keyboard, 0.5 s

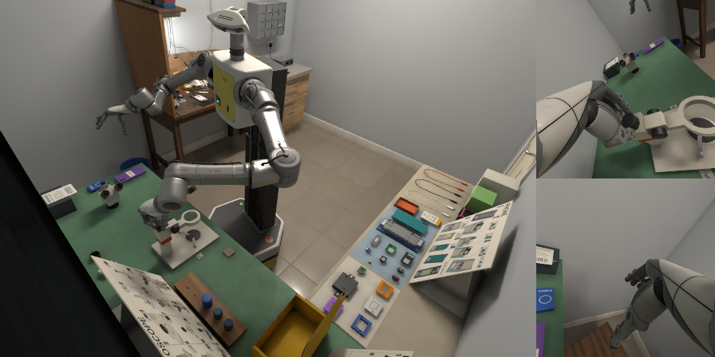R -722 751 1262, -31 94 -16, -94 -32 -10, 104, tips 9 -10 133, 25 112 135, 6 113 135, -11 113 131. L -326 772 678, -1 100 0, 89 1 -45, 18, tips 16 -32 134, 26 -71 136, 5 -62 133, -12 -46 60. Base. Camera 956, 4 62 78, 100 -7 0

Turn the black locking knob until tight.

R> s1 L> d3 r4 w7 e16 l1 x16 middle 0 -1 0 B 0 0 -0.1
